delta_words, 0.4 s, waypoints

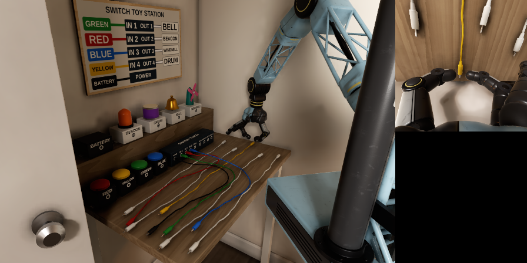R 278 495 1199, -2 100 6, -81 -5 59, 18, tips 0 -22 158, 30 125 157, 0 19 160, -30 121 160. Base. Camera 528, 0 35 94, 100 0 0

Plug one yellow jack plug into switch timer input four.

R left 1 down 31 near 1 tipaway 0 open 1t500500500i500499501m500500500r500504496
